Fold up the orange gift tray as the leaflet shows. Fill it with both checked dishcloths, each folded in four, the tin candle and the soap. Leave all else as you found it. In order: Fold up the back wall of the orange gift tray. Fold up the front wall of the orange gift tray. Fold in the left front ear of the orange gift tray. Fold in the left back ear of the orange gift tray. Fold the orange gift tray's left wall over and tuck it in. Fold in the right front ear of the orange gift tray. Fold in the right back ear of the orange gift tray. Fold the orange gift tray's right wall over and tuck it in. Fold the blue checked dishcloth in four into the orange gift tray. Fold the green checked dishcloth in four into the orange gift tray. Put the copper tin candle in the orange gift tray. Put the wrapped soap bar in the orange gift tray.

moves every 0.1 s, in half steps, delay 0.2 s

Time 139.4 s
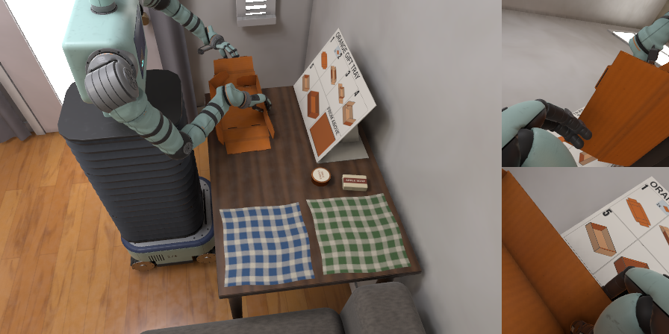C553 R510761520527595512588470537000t513539600i514548603m503546603e441722441 L479754589552558437462581545050t513492605i518429605m504429606e407693610

L496492471498512499500
L498484471495512497500
L500476471494512495500
L504476469490514493500
Rt499515492 L505482465487516494500
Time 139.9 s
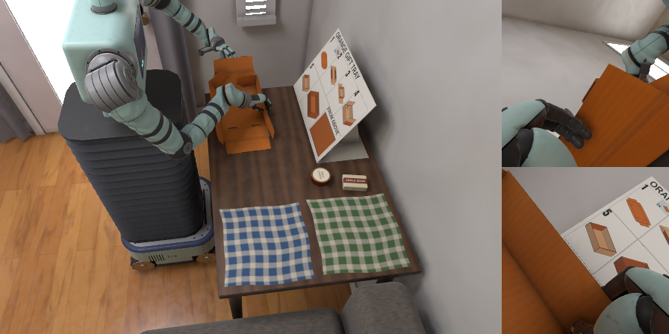C553 R510761520527596512588470537000t513538601i514548603m503546603e441722441 L478753582546557432468582546050t513492605i518429605m504429606e408693610

L506486463487520494500
L510488460489522495500
L512490459496522498500
Ri502481491 L512492459503524499500
L512492459508524502500
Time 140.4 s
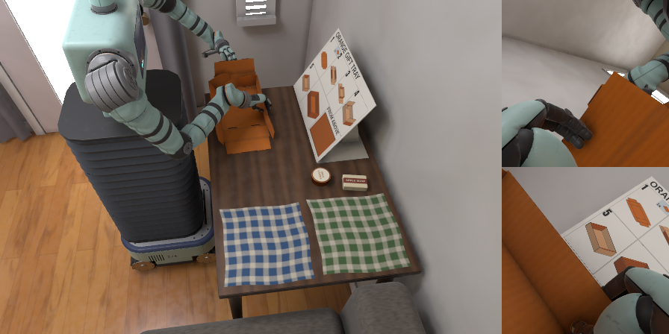C553 R510761520527595512588470537000t513538600i514548603m503546603e441722441 L479748572537546420480589542050t513492605i518430605m504429606e414695608

Rt499515493i502482492 L511492461512522503500
Ri499485493 L510494465517518506500
L509496467522514506500t500501500i500498501
Ri500484493 L508498473522510504500
Ri498486494 L505500480524506505500t500502500i500498500m500497500
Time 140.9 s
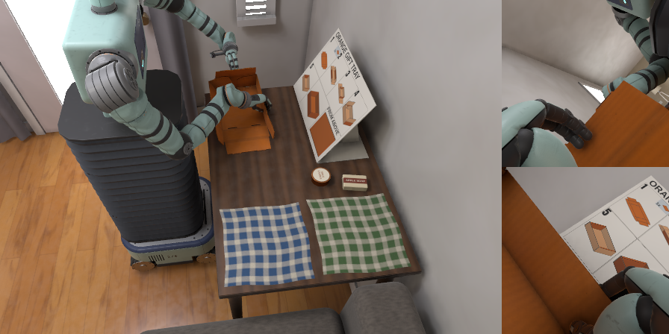C553 R510761520527595512588470536000t514538601i517548604m503546603e441722441 L481747562519554418487584552050t513492605i518430605m504429606e422693607

L503500484524502505500
L503500488522502504500t500502500m500495500
L502500490521504503500
R500510500 L502500490520502505500i500499500m500495500
L502500492518502504500t500501500
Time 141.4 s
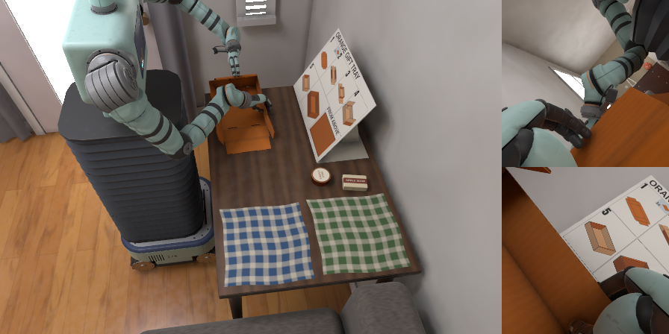C553 R510761520527596512588470536000t514538601i519548604m503546603e441722441 L482748557512571431488571570053t513494605i518428605m504429605e423687610

L502500496514502502500
Rt497515493i497485493m501494496 L501500498508500502500
L501500498504500500500m499500501
Ri499484492 Lm499501501
Rt499514493i502481491 Lm499502501
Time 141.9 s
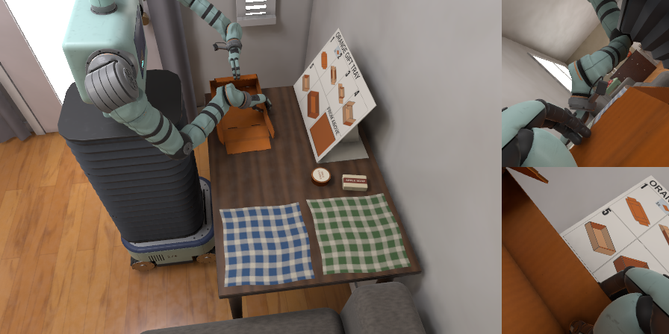C553 R510761520527596512588470536000t514538601i518548604m503546603e441722441 L483748557509580441487560579057t513495605i518426605m504424605e423682612

Ri500482491
Ri496485494 L502500496506500501500m500503501
Ri498484493m500493496 L501502498512500503500m500503500
L502504496514500502500
Ri500482491 L502506496516500503500m500504500
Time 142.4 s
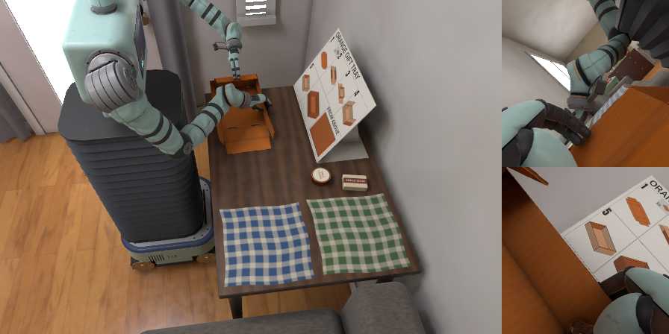C553 R510761520527596512588470536000t514538601i519548604m504546602e441722441 L482748556509582443487558580057t513495605i518426605m503424606e424682613

L501506498518500504500
R502510496 L501506498519500502500t500499500i500501500m500504500
L500508496521500503500t500497500i500502500m500502500
L500508496520500505500t501489500i500507500m500504500
L502508496520500505500t501478498i499514499m500508499
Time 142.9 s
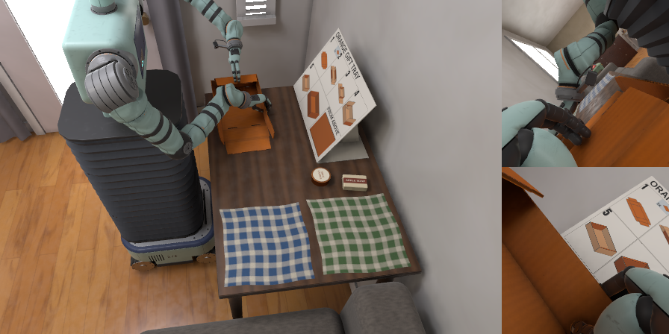C553 R510761520527596512588470536000t513538601i517548604m503546602e441722441 L483750556507589455486545588058t513495605i518426605m503424606e425677614

L502508496521500503500t501477496i499517498m500510499
L500508496521500503500t502473493i499520497m500511498
L501510494521500503500t501480495i500514498m500506499
L501512494518502504500t501483496i500513498m500507499
L500518496518502504500t501486497i500511499m500505500
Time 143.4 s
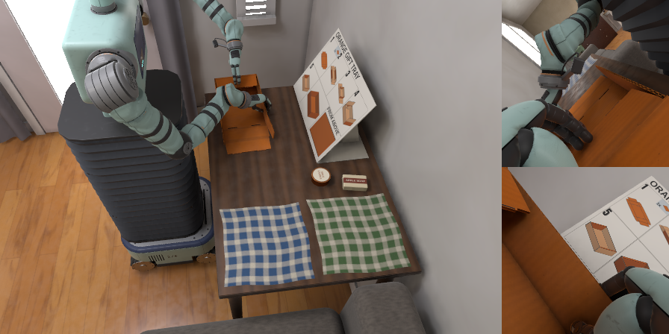C553 R510761520527596512588470536000t513538600i518548604m503546602e441722441 L483752556504596472485528595039t513484604i517434605m503432604e428672614

Rt499513494i499483492 L500522496518500504500t500489498i500509499m500504500
L501526498518500504500t500496499i501503500m500502501
L500528500514500502500t500501500i501500501m500501501
Lt500501500i501499502m500500502
Lt499500500
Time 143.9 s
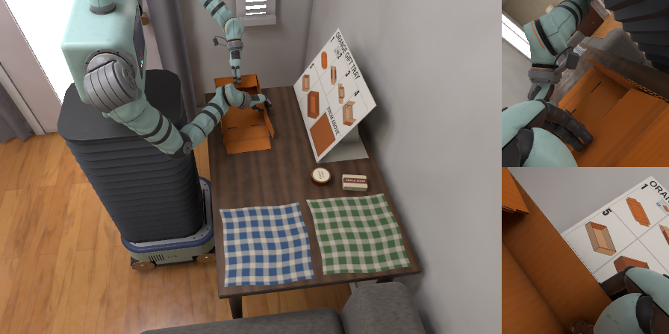C553 R510761520527595512588470536000t513539600i519549604m503546602e441722441 L483751556502599484484516597039t513486604i517435604m503434603e432668614

Lm500500503
Rt498509496i498487494m501495497
Rt499503499i499495498m500498499 L499526502i501498502
Rt500499500i500501500m500501500e509498495 L499524502
R503508499t500498500i501501500 L500520500t500499500
R503504499t500499500i501499500 L498516499m500500502
R501498498t500499500i501500500m500501500 L498514499i501497501
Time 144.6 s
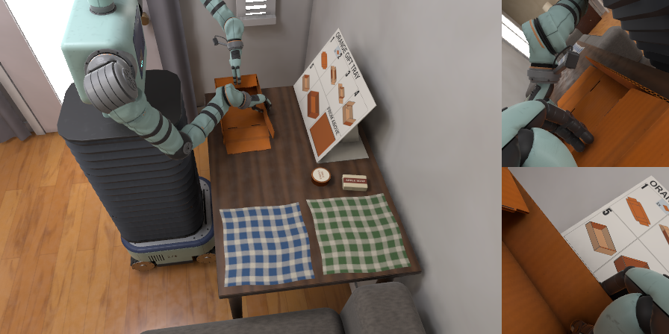C553 R510761520527595512588470536000t514539600i518550604m503547602e442722441 L483751556503599485484515598041t513488604i518435605m504434605e432667614

R501492498t500498500i500502500m500503500 L498512499
R499476497t499488502i500508500m500508501 Lm499500502
R498460499t499489503i499506501m500505502 Li500498500
R496456498t499486503i499508501m500508502 Li499500500
R492454498499500502500i499504501m500506502 Lt500498500i499501499
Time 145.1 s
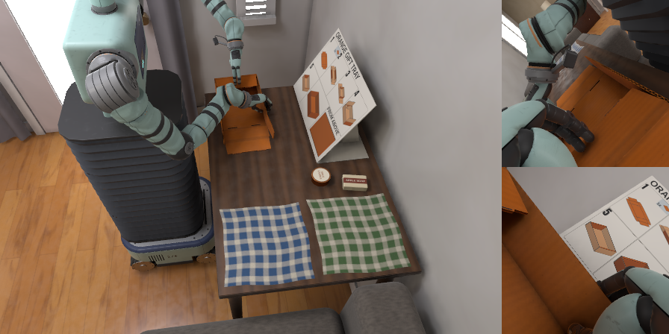C553 R510760520527596511588471537006t513533601i519553605m503551603e442722441 L483751556502599486485514598042t512488604i519433606m504435605e433666614

R480454495498500504500t500494501i499502500e491504500
R467456491495500506500m500503501e494504493 Li500501499
R454468490494500508500t500498500e493504488 Lm499499503
R447482486496500509500e476508489 Lt501498500
R440492483497502507500t500499500e460514492
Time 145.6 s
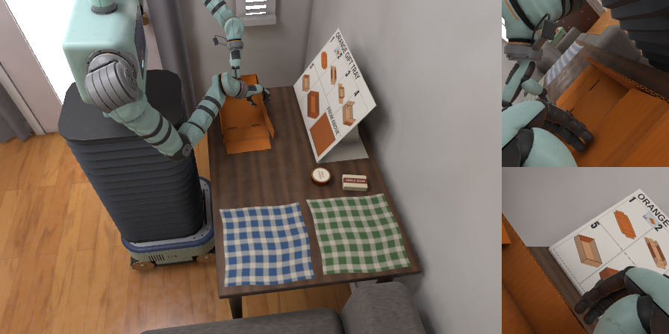C553 R505748519524596510589474537028t513519604i518560606m503559605e440722440 L483751556502599487485514598041t512488605i518434605m504435605e433666614

R436496481496502509500 Lt501497500
R432498480496502509500 L499512502
R432498480496504509500
R434500480496504509500 Lm500498502
R435502483496502509500t500501500e451508492
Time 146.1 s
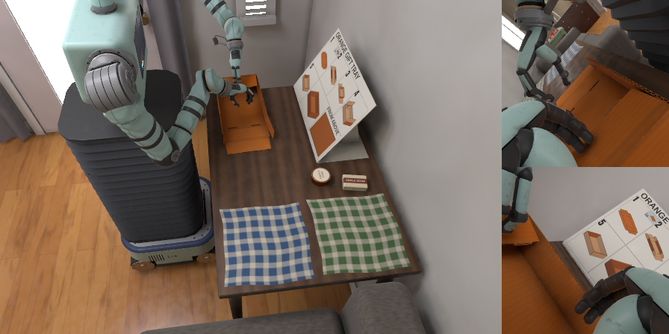C553 R490745515518598507591481537029t512518604i518560605m503560605e429726437 L483751556503599487485514598041t513488605i518434605m503435605e433666614

R438514487497502507500e457506489
R445528490497504505500t500502500i500498500m500498500e459504488
R465532495t500503499i500497499m500498499e475502488
R483532499501502503500t501511498i500492498m500496499e492500489 Lm499499502
R495532497t500503500i500497500m500497500
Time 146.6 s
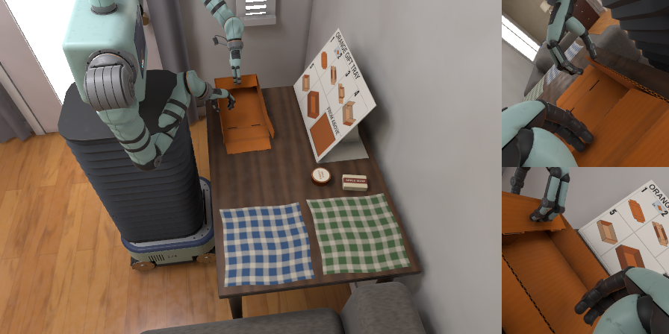C553 R473748510511599503593488535028t512519604i518560605m503560606e416728435 L483751556503599487485514598040t513487605i518434605m504434605e433666614

R499528497499500502500t501505500i500497500m500498500
R499522497t500497501i500502501
R500516500t500501501i500497500m500495500
R500514500t500499500i500499500m500499500
R501510498t501509498i500494499m500497499 Lt500498499
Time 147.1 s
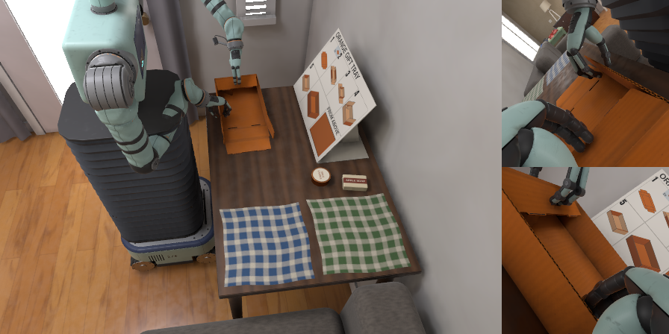C553 R469757510510600502594490534017t513525604i518555605m503556605e415728432 L483751556503599487485513598040t513487605i518434605m503434605e433666614

R501504498t500501500i500499500m500498500
Rt500506498i500497499m500498499
Rt501515495i499491497m501494499
Rt499501501i500498501m500497501 Lt500498500
Rt499498502m500497501
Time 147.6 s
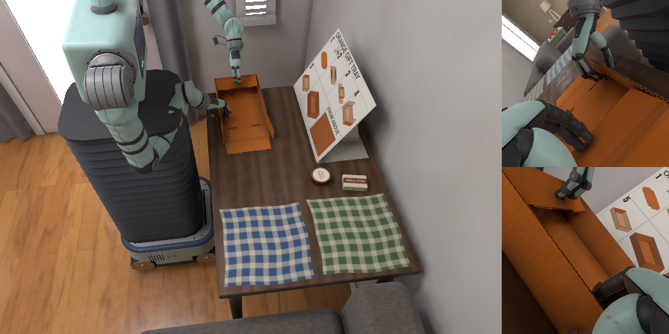C553 R469760510510600503594490534011t513528603i518551605m503552605e415728432 L483751556503599487485514598040t513487604i518434605m503434605e433666614

Rt499491502i500506501m500497501
Rm500495500
Ri500504500m500495500
Rt500498500m500495500
Rt501513497i500493498m500498498 Lt500499501
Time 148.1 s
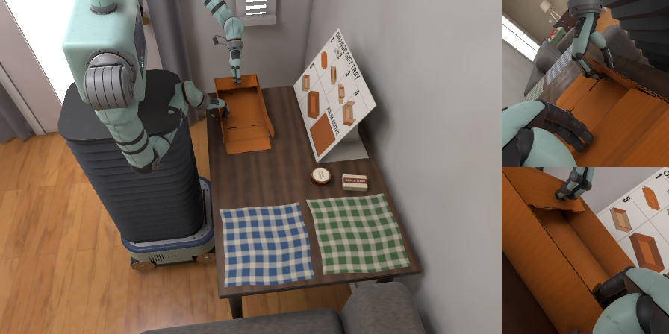C553 R469760510509600503594490534009t513527604i518552605m504547605e415728432 L483751556503599487485514598040t513487604i518434605m503434605e433666614

Rt503525491i499485495m501494496
Rt504531486i499480492m501492494 Lm500499502
Rt503523488i499486494 Lt500498500
Rt503523488i500486494m500490495
hold
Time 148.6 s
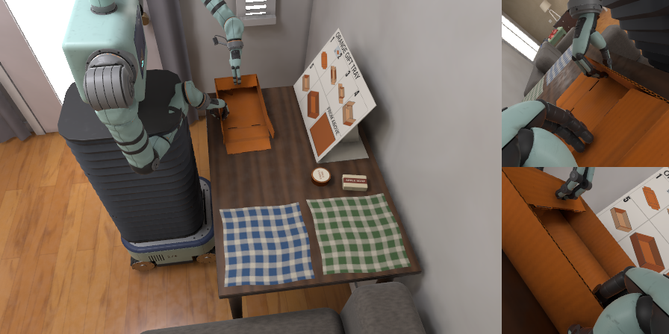C553 R469760510509600503594490534000t513535602i517546603m504544605e415728432 L483751556503599487485513598041t513487605i518434605m503434605e433666614

Ri500486493
Rt502524487
hold
Lt500498499
R499502502
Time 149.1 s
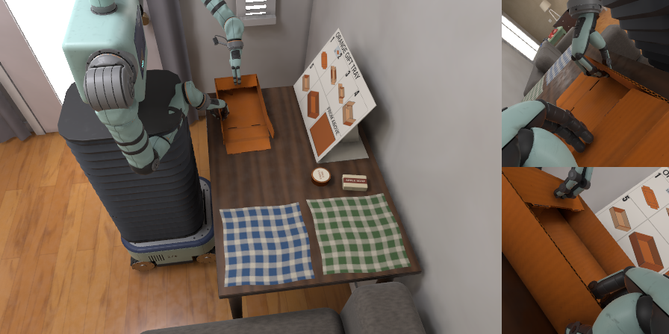C553 R469760509510600502594490534000t516534603i523545603m505542604e415728432 L483751556503599487485513598041t513487605i518434605m504435605e433666614

R499504502
R499506502
R499508502
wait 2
L499510502499500502500m499497502
L499508502495500502500t500499500i500499500
R499506502 L499504502491500500500m499496502
Ri494486493m499493496 L499502502489500499500t501500500i500498500m500495502
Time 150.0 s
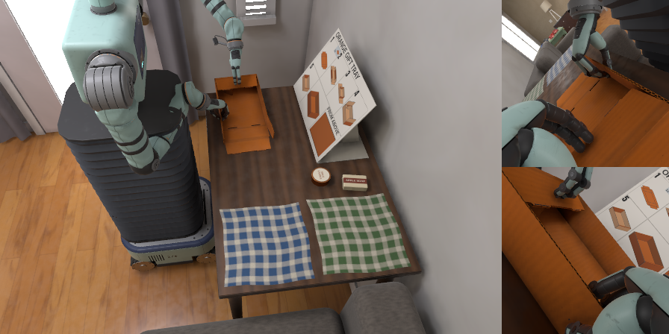C553 R469760509510599503594490534000t516534603i523545603m505542604e415728431 L483751556503599486484514598041t513488604i518434605m503435605e432666614

L499498502489500499500i500499500
R499504502 L499494502487500499500t501501500i500499500m500497500
R501504498i500487494m502491495 L498494499487500499500t500502500i500499500m500498499
L501494498487500499500
L501494498487500499500t499502500i500499500m501500499
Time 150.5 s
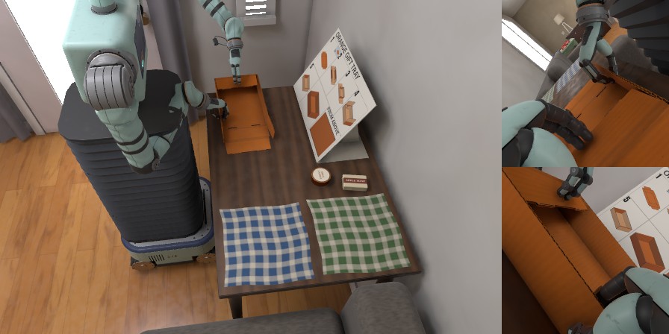C553 R469760510510600503594490534000t513535603i515545603m502543604e415728432 L483750556504597475485525596044t513488604i518433605m503430607e429670615

Rm498492496 L498494499489500499500
L498496499494500499500m501501499
hold
Lm500502499
Lm500502500
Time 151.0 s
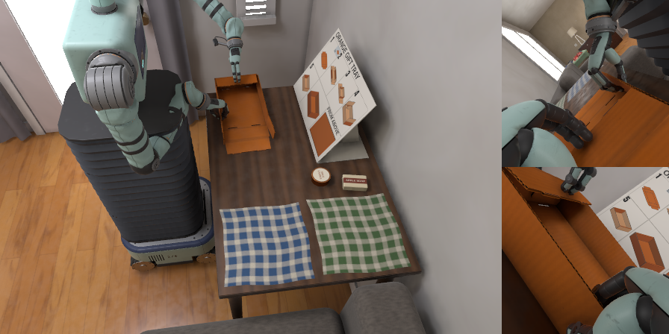C553 R469760510510600503594490534000t515535603i518545603m506543605e415728431 L483749556505594466485534593047t513490604i518432605m504429606e427673615

hold
hold
L501502498504500500500m500502500
L501506498508500502500i500501500m500503500
L499508497510500502500t501495500i500503500m500502500
L499508497511500501500t501488500i500507500m500503500
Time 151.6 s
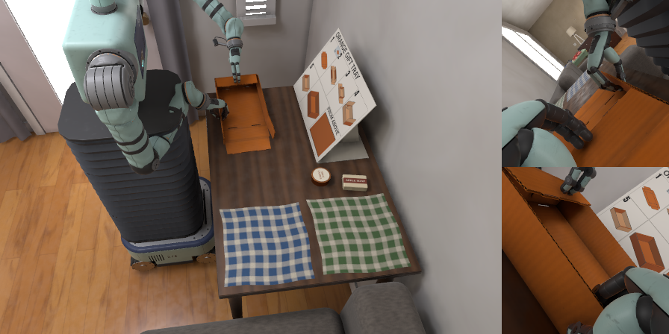C553 R469760510510600503594490534000t514535603i518545604m505543605e415728432 L483750556505594467485534593047t512490604i518432605m504430605e427673615

L501508498513500501500t501481497i499512498m500506499
L501508498513500501500t502476494i499515497m500508498
L500510496512500503500t502480495i499512498m500506499
L499512493512500503500t501484497i500509499m500505500
Ri499486493m499491495 L499514493514502502500t501491499i500503500m500501501
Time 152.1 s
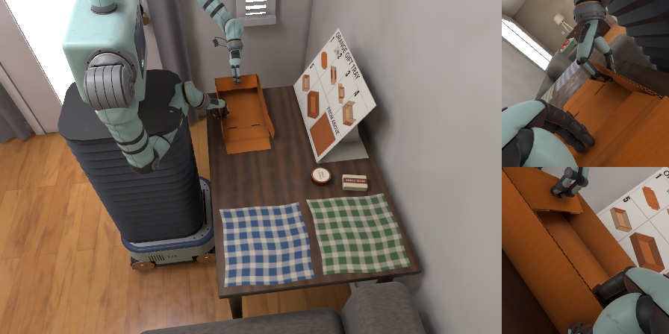C553 R469760510510599503594490534000t514535602i518545604m505543605e415728431 L483752557504597477485524596033t513482604i517439604m504436604e429671614

L499516493514502502500t501494500i501502500m500499501
L498516495514500502500i501500500
R501506498 L500514496513500501500t501493499m500499500
L499512497513500501500i500501500
L498510499512500503500t501490498i500506499m500503499
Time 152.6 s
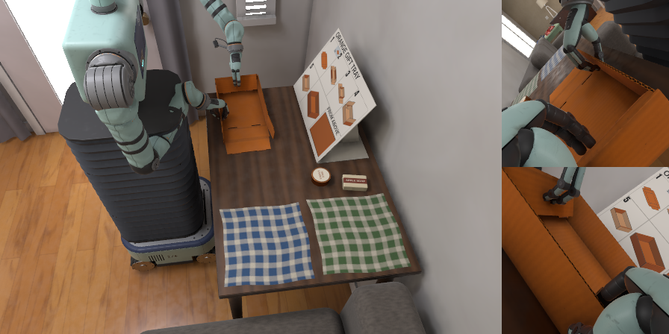C553 R469760510510599503593490534000t514535602i514545603m504543605e415728431 L482756557501600490484510598028t512480604i518442604m504438605e433668613

L500508500510500502500t501489498m500504499
L500508500t502489498i500507499
L499508502t502488498i499507499m500503500
L499508502502500501500t502488497i499508499m500503500
Rt502523487 L499506502504500502500t501487497i499508499m500503500
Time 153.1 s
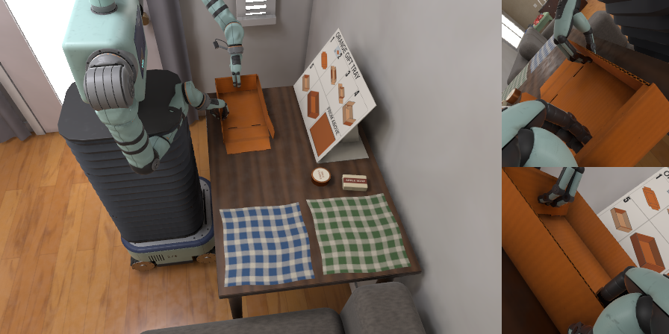C553 R469760510510599503593490534000t514535602i514545603m504543605e415728432 L482757558500600498484502599021t513477603i518444604m504442604e437666612

Lt501486496i500509498m500504500
L499506502t502486496i500511497m500504499
Lt502484495i500513496m500505499
L498506504t502483495
Lt502482494i499514496
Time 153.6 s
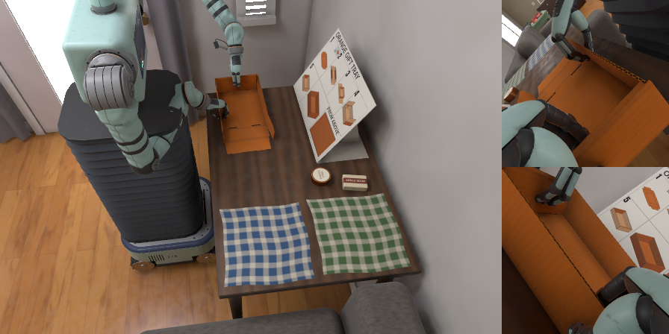C553 R469760510510599503593490534000t514535602i514545603m504543605e415728432 L482758558500600499484501599017t513474603i518445604m504444604e437666612

Rt501523488i502486493m500490494 L497508505t502482493i499515495m500506498
hold
Lt503481492i500517494m500507497
Ri497487494m500491495
Lt503479491i500518493m500508497
hold
